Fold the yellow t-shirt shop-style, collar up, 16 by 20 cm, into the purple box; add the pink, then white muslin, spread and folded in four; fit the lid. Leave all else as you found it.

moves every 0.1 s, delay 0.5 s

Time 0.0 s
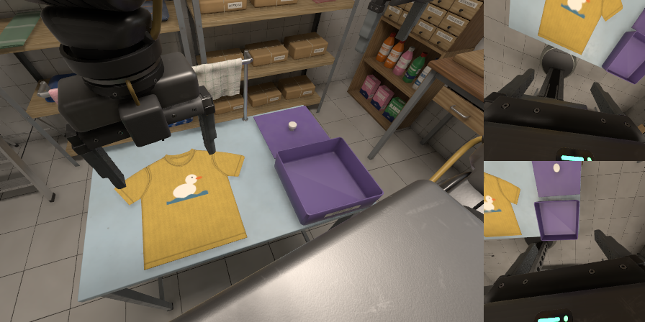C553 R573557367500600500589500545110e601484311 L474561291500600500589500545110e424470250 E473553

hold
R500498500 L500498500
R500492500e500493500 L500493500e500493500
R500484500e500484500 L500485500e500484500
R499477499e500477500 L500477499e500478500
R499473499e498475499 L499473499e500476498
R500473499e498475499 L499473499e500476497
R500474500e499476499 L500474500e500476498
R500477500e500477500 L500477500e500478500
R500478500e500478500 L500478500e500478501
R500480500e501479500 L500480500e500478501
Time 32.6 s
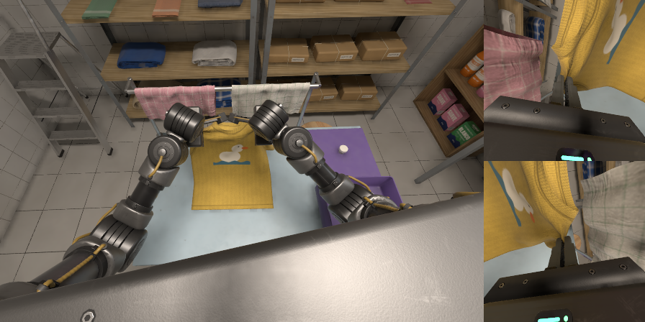C560 R514644364499582557497443582004e572634292 L464644362497582557504557418004e427631271 E488560

R503470508509500501500e513484519 L503470508510500501500
R503470509510500500500e511485518 L503469509509500500500
R502470509510500500500e509484518 L502470509509500500500
R502471510509500500500e508484517 L502471509509500500500
R501477508507500501500 L501477508508500500500
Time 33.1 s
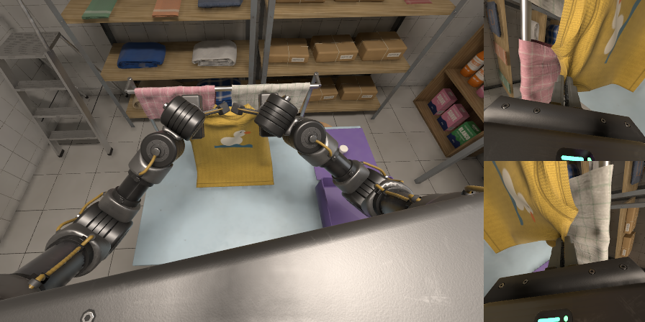C560 R516629366497571570497430571004e580627300 L466629364496571570503571429004e418625278 E488560

R501484506505500500500 L501484506505500500500
R501492503 L500492503
R501496501501500500500 L500497501
hold
hold
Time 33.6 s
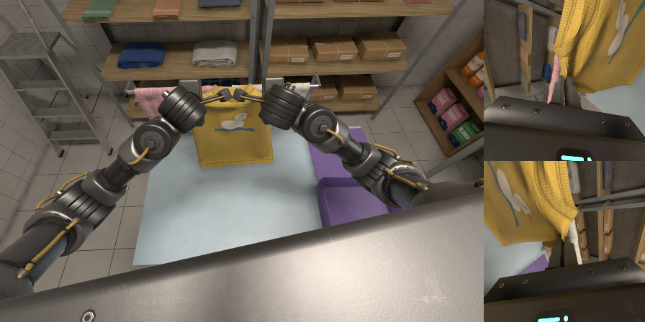C560 R517615371497559580497420559004e584620308 L468615369496559581502581441004e411616286 E488560

hold
hold
hold
R500500500
hold
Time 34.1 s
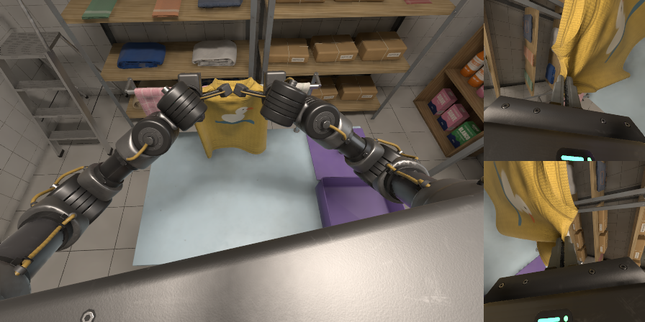C560 R517613372497558582497418558004e584619309 L468613370496558582502582442004e410614288 E488560

hold
hold
hold
hold
hold
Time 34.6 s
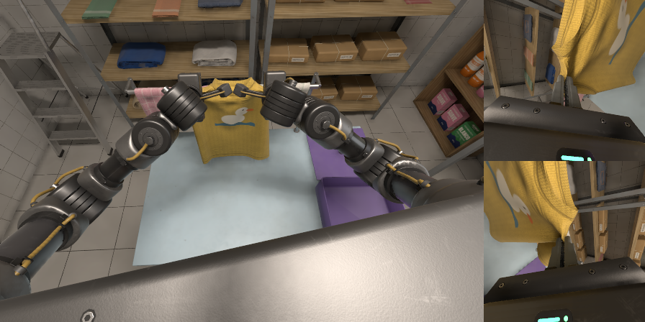C560 R517613372497558582497418558004e584619309 L468613370496558582502582442004e410614288 E488560

hold
hold
hold
hold
hold
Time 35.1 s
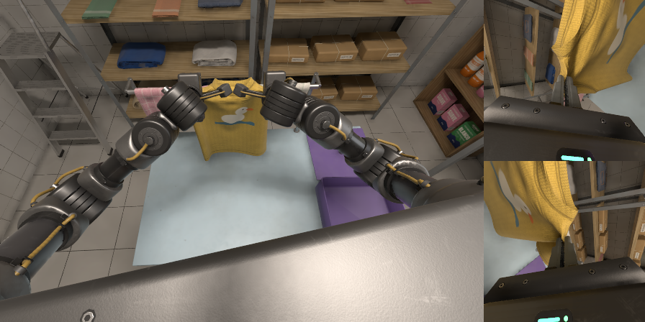C560 R517613372497558582497418558004e584619309 L468613370496558582502582442004e410614288 E488560

hold
hold
hold
hold
hold
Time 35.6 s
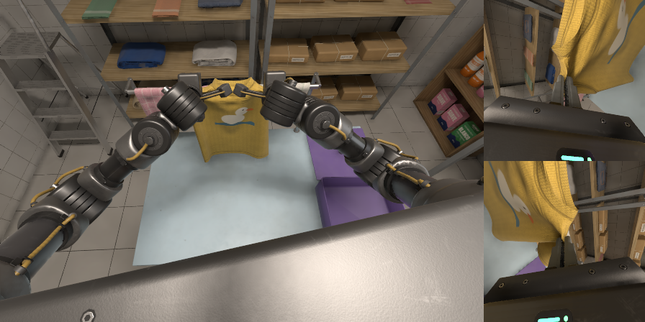C560 R517613372497558582497418558004e584619309 L468613370496558582502582442004e410614288 E488560

hold
hold
hold
hold
hold
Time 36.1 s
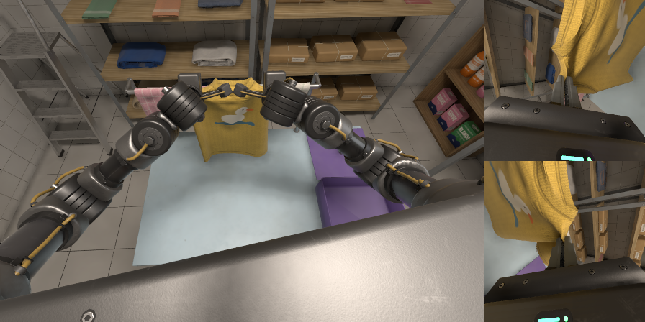C560 R517613372497558582497418558004e584619309 L468613370496558582502582442004e410614288 E488560

hold
hold
hold
Re509489509
Re515480516
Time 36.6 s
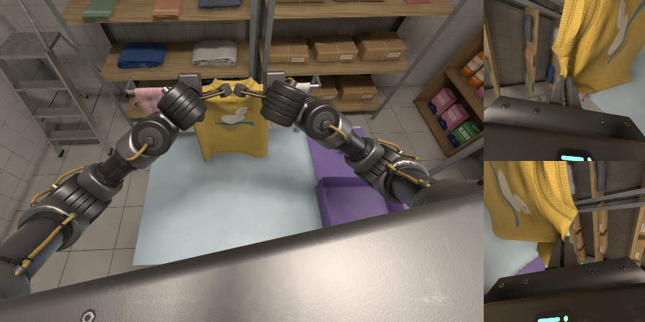C560 R517613372497558582497418558004e584619309 L468613370496558582502582442004e410614288 E488560

Re517475519
R500500500e513476518
Re511475518
Re509474517
Re507473517
Re505474517
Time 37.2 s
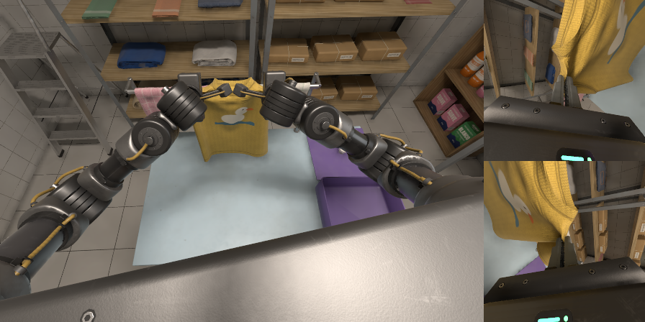C560 R517613372497558582497418558004e589612314 L468613370496558582502582442004e411614288 E488560

Re503474516
R500501496502500500500 L501500496502500500500
R500502490504500500500e506475512 L501501490504500500500
R500505482506500500500e506471513 L501504483507500501500
R500507476507500500500 L502507476508501501500
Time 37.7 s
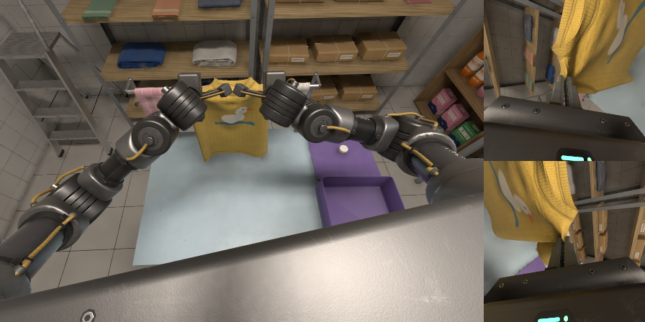C560 R517613372497558582497418558004e593599323 L468613370496558582502582442004e410614288 E488560

R501510473506500500500 L500511474507501500500
R501513473504500500500 L501515473504501500500
R501516475 L501517475501500500500e494467516
R502519477 L502519476
R502521478 L502521477
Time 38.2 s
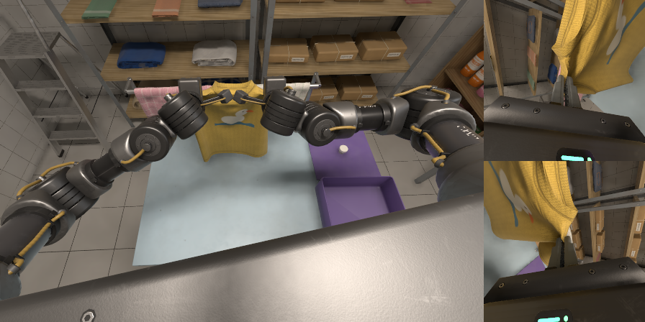C560 R517614367497552585498415552004e595585330 L468614365495552585502586448004e398601293 E488560

R501522479499500500500e490506501 L501522479498500500500
R500522480498500500500e490507501 L501523480
R500523480498500500500 L500524480498500500500
R501523479498500500500 L500523480498500500500
R502523479497500500500 L501522479497500500500
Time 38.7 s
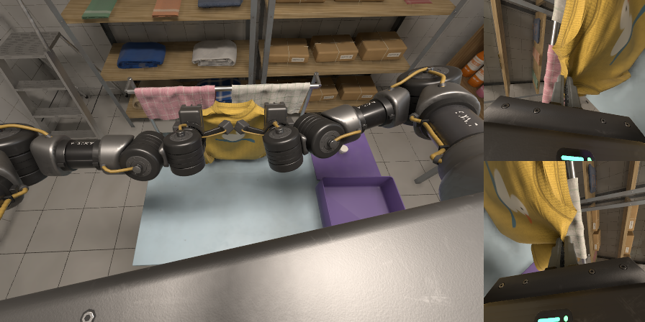C560 R518622354497548588498412547004e591583333 L468622352496547588502588453004e394583302 E488560

R501523479496500500500 L501523478496500500500
R501522479496500500500 L501522479496500500500
R501522478496500499500 L501523478496500500500
R501522478495500499500 L501523478495500500500
R501523479495500500500e494513494 L501523479494499500500
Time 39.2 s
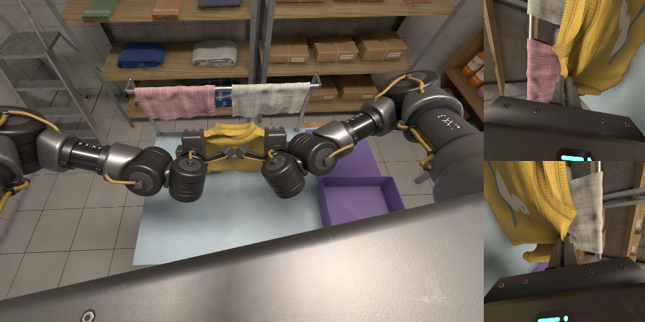C560 R519633344497550587498413550004e586587332 L469633342496550587502587450004e398581305 E488560

R501523479494500500500e495512494 L501523479494499500500
R501519482495500500500 L501519482495500500500
R501513487496500500500 L500513488
R500507493498500500500 L500507493498500500500
hold
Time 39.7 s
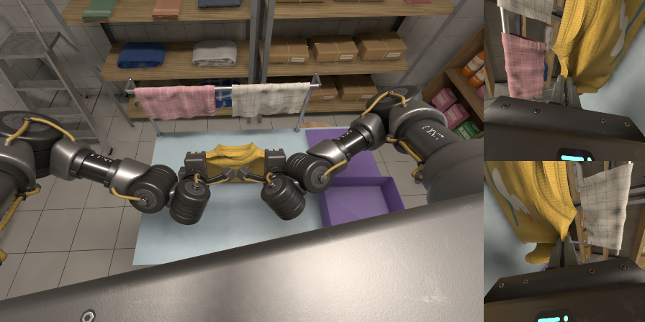C560 R519645333497557582497418557004e583595329 L469645331496556582502583444004e401587303 E488560

hold
hold
hold
hold
hold
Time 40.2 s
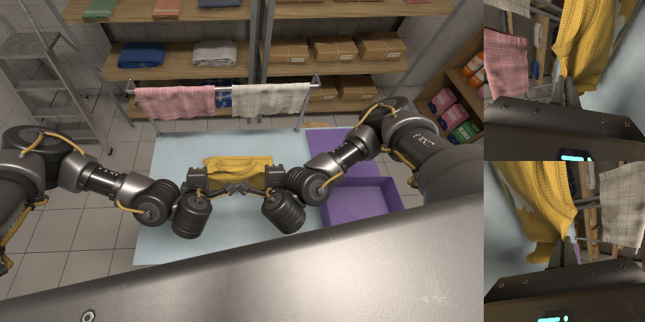C560 R519652327497562579497421562004e582599327 L470652325496561579502579439004e401592301 E488560

hold
hold
hold
hold
hold
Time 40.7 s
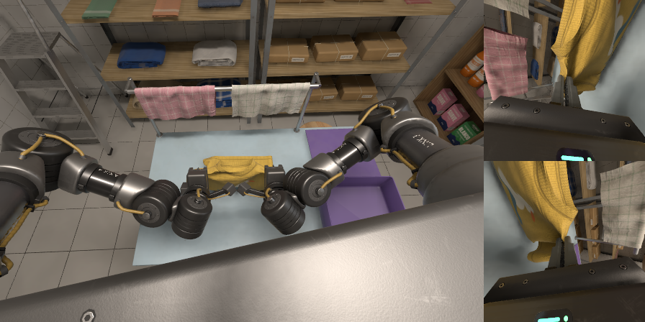C560 R519652327497562579497421562004e582599327 L470652325496562579502579438004e401591301 E488560

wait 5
R500495504502500500500 L500495504502500500500
R500490510505500500500 L499490510505500500500
R500483517508500500500 L499483517508500500500
R500478522510500500500 L499478521510500500500e513470518
R500474524511500501500 L499474524510500501500e510471515
R500472525511500501500 L499472525510500501500e505476510
R499472525510500500500e498477512 L498472525509500501500e500480506
R499473524508501500500e501478510 L497473524508500500500e498480505
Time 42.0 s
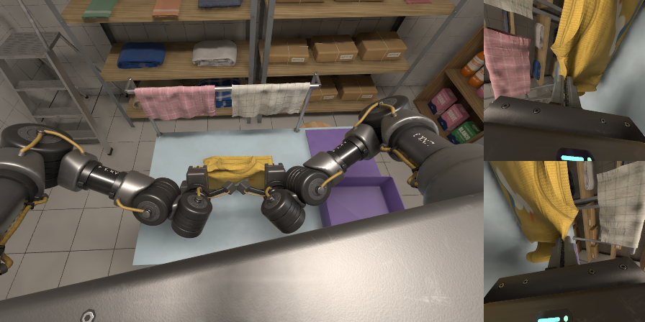C560 R519649329497558581497419558004e581596329 L469650327496558581502581442004e403586305 E488560

R498473524506501500500 L497473524507500500500
R499473524505500500500 L498473524505500500500
R499473523504500500500 L498473523504500500500
R498473523504500500500 L498473523504500500500
R496473523503500500500 L497473523
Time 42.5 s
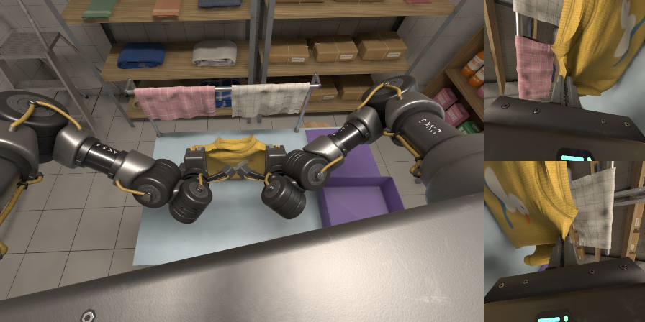C560 R519636342496543590497410543004e580586335 L469636339496544590501590456004e405574310 E488560

R496474524503500500500 L496474523503500500500
R495476524 L494476524
R491477524e505487503 L492476525
R486481523e498493503 L485481522
R478484520e490500503 L478484519501500500500
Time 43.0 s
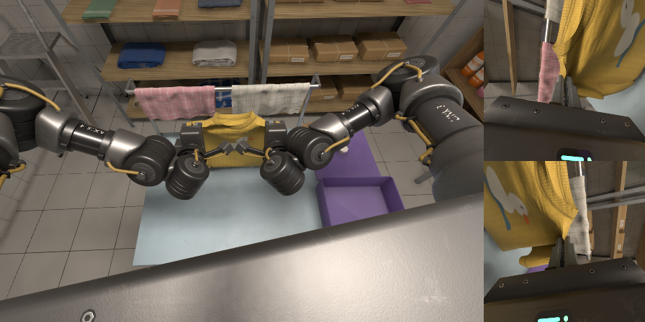C560 R518623353497536593498407536004e585578337 L468623351496536593501593464004e400568309 E488560

R472488516e483507503 L472488516
R470491513e479506504 L471490514
R476495509e481505503 L476494510
R483496506e487503502 L484495507
R492498503e494502501 L492499503
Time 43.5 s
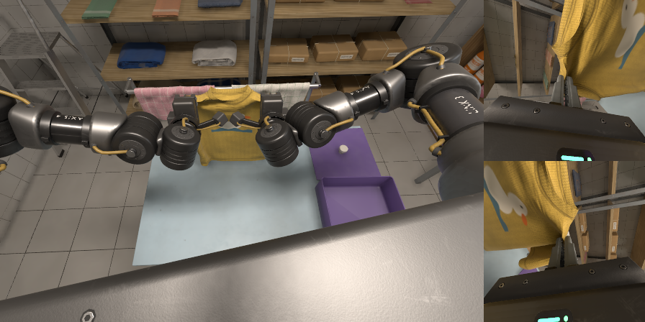C560 R513612366497535594498406535004e586574337 L463612363496535594501594465004e390568305 E488560

Re497502500
hold
R501500499
hold
hold
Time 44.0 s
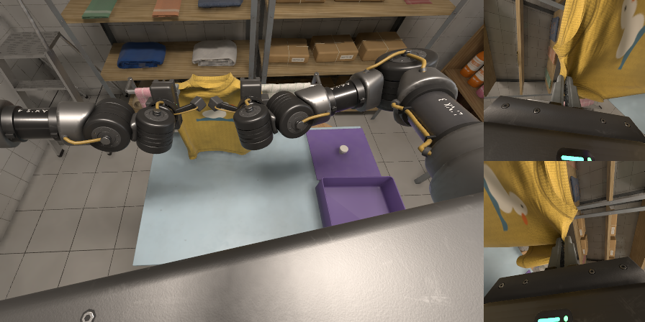C560 R502608371497535594498406535004e578577338 L452609369496534594501594466004e383564301 E488560

hold
hold
hold
hold
hold
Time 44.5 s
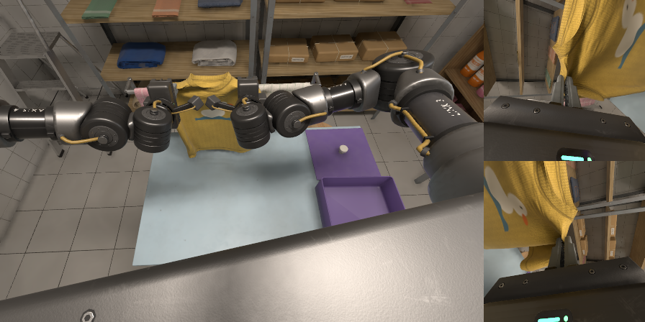C560 R502608371497535594498406535004e578577338 L451609369496534594501594466004e382564301 E488560

hold
hold
hold
hold
hold
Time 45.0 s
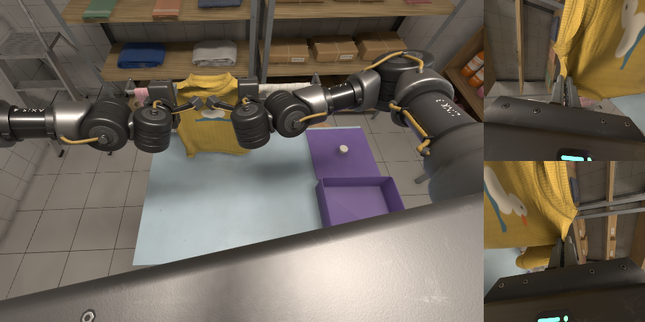C560 R502608371497535594498406535004e578577338 L451609369496534594501594466004e382564301 E488560

hold
hold
hold
hold
hold
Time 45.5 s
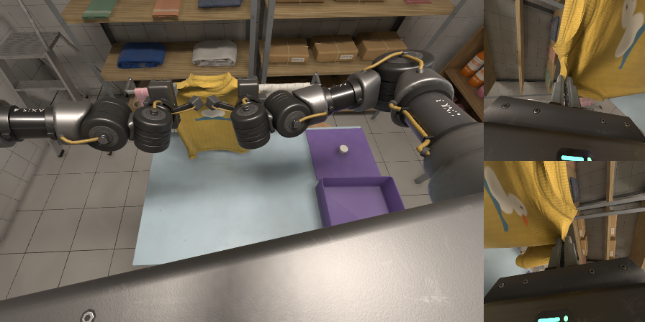C560 R502608371497535594498406535004e578577338 L451609369496534594501594466004e382564301 E488560

hold
hold
hold
hold
hold
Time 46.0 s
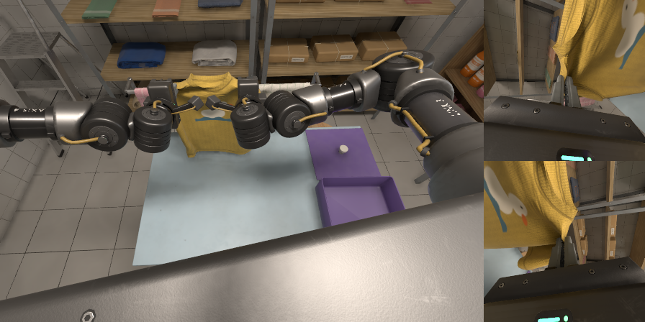C560 R502608371497535594498406535004e578577338 L451609369496534594501594466004e382564301 E488560

hold
hold
hold
hold
R501503500 L501502499
R501507500 L501506500
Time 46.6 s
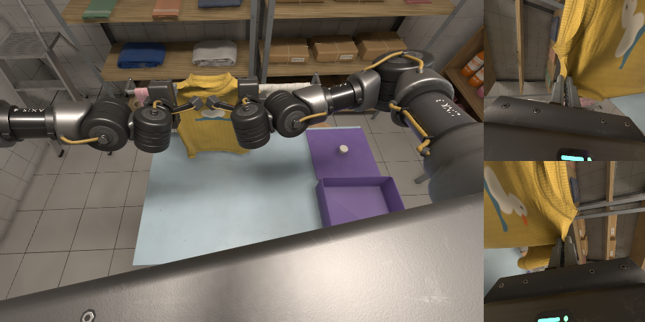C560 R502608371497535594498406535004e578577338 L451609369496534594501594466004e382564301 E488560

R503511500 L503511500
R504514500 L504514500
R507515500 L506516500
R509514500 L508514500
R512511498 L511511498
R514508497 L513508496
R515506495 L515506495
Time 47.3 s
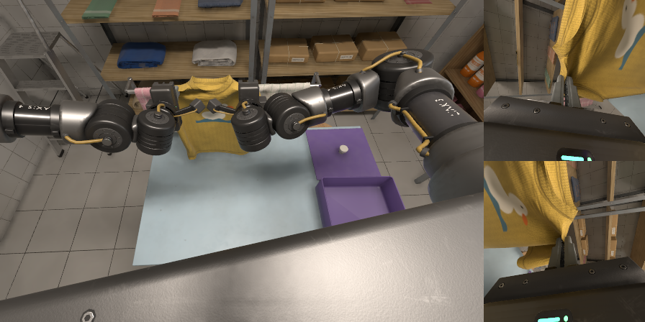C560 R503613371497535594498406535004e578577339 L452613369496534594501594466004e386560304 E488560

R515505494 L516505494
R515505493 L515505493
R514506492 L514506492
R512507491 L512507491
R511508490 L511508490
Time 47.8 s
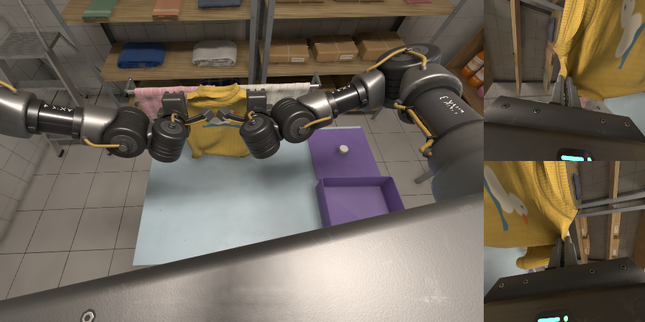C560 R508618370497535594498406535004e581574339 L458618368496534594501594466004e393561307 E488560

R510508489 L510508489
R510508488 L509508488
R509508487 L508509487
R507508488 L506508488
R504507490 L505507490
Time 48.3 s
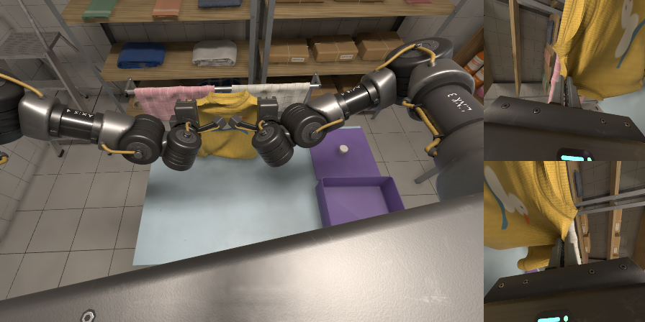C560 R515621366497535594498406535004e584572338 L465621364496534594501594466004e400563310 E488560

R503505493 L503505493
R501502496e496497502
Re497496502
hold
hold
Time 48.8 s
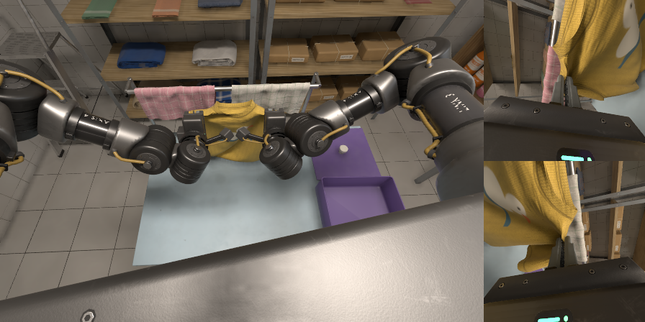C560 R519625360497535594498406535004e584573338 L468625358496534594501594466004e405564312 E488560

hold
hold
hold
hold
hold
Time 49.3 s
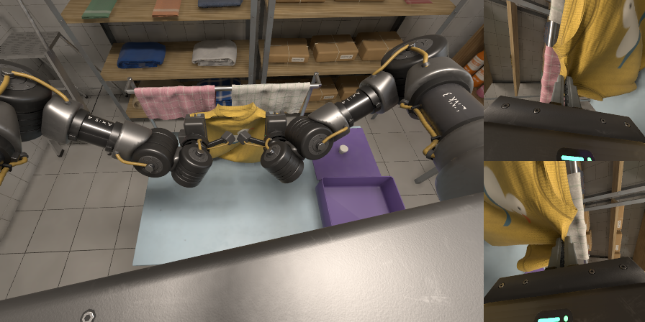C560 R519626359497535594498406535004e583572339 L469626357496534594501594466004e406565312 E488560

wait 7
R500500499 L500500499
R500502495 L500502495
R500505490 L499505490499500500500
R500509484499500500500 L499509484498500500500
R499512480497500500500 L499512480497500500500e503505500
R499514478496500500500 L499514478497500500500
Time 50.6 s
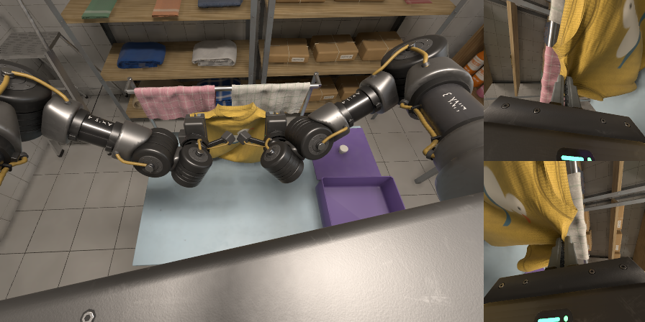C560 R519626359497535594498406535004e583572339 L469626357496534594501594466004e406565312 E488560

R500515478496500500500 L499514478496500500500
R501515479496500500500 L500515479496499500500e496519495
R500515479496500500500 L500516479495499500500
R500516479495500500500 L499517479495500500500
R500517479495500500500 L499517479495500500500
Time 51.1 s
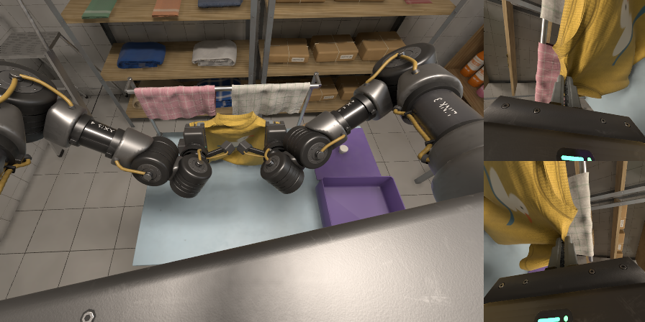C560 R519631352497538592498408538004e580577338 L469631349496538593501593462004e408566312 E488560

R500518480494500499500 L500517480494500500500
R500518480494500499500 L501518480494500500500
R500519481493500500500 L500519481493500500500
R500519481492500500500 L500519481493500500500
R501520481492500500500 L499520481492500499500
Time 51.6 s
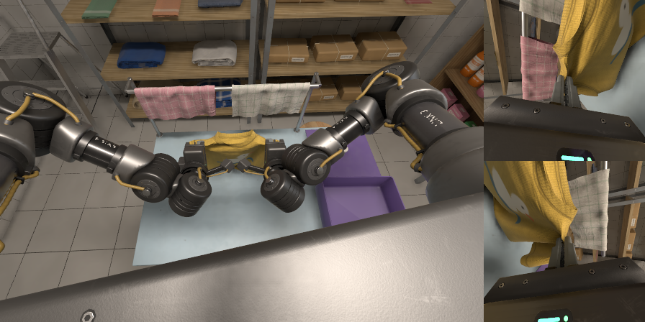C560 R519639341497545589498411545004e579585335 L469639339496545589502589455004e407575310 E488560

R501519481492500500500 L500520482492500499500
R501516486494500500500e501510494 L500516486493500500500
R501511491495500499500e501506496 L500511490495500500500
R500506495 L500505495
hold
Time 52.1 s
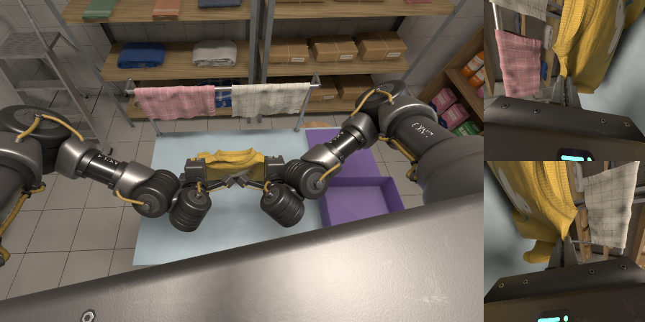C560 R519648331497556583497417556004e579593331 L469648329496556583502583444004e404585305 E488560

hold
hold
L500500500
hold
hold
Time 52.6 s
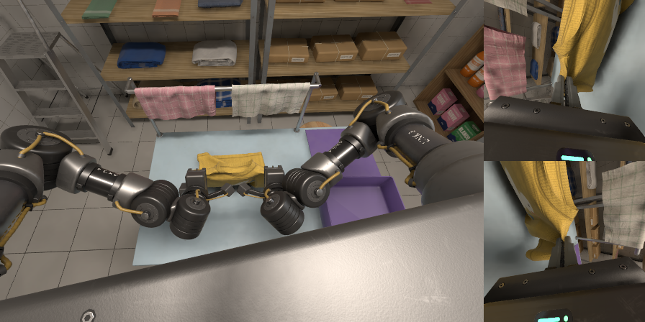C560 R519653327497562579497421562004e579597330 L469653325496562579502579438004e401590302 E488560

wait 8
R500503496499500500500 L500503496499500500500
R500507492498500500500 L500507492498500500500
R500511486496500500500 L499512486497500500500
R500514483495500500500 L499514483496500500500
R500516481495500500500 L499516481494500500500
R500517481495500500500 L500517481494500500500
R500517481494500500500 L499517481494500500500
R500518481493500500500 L499518481494500499500
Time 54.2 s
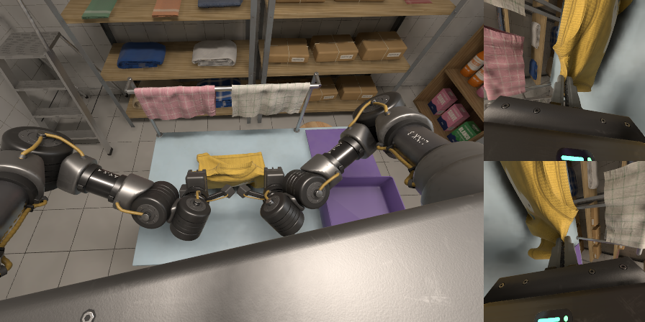C560 R519655325497563578497422563004e578598329 L469655323497563578502578437004e401592301 E488560

R500518481493500500500 L499518481493499499500
R500518482493500499500 L500518482493500500500
R500518482493500499500 L500518482493500500500
R500518482492500500500 L500518482493500500500
R500518482492500500500e504511490 L500519482492500500500
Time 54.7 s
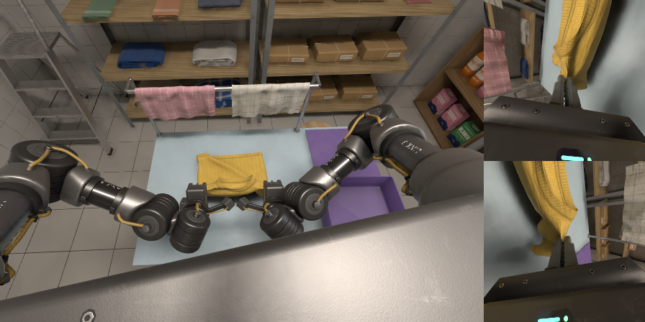C560 R519663315497570571497429570004e578605324 L468663313497570571502571430004e400599296 E488560

R501519483492500500500e505511488 L500519482492500499500e492521475
R501519482492500500500e508513485 L500519483492500499500e492521472
R501518483491500500500e511513483 L500518484492500499500e492523467
R500514487493500500500 L500515486493500500500e494521469
R500510491495500500500 L499510491495500500500e497513479
